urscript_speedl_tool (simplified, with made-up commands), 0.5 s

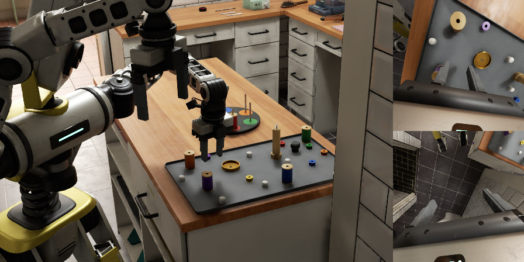R -85 416 1002, 0 100 0, 60 0 80, 110. L 6 766 1436, -6 99 10, 85 0 53, 41. Base. Camera 848, -2 43 90, 100 5 0

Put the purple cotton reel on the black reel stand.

right: speedl(in_tool([0.000, 0.000, 0.000, 0.00, 0.00, 0.00]), a=5)
right: rq_move(0)
left: speedl(in_tool([-0.082, -0.087, -0.002, -0.01, 0.04, -0.03]), a=5)
left: rq_move(160)
set_base([0.000, 0.000, 0.000])
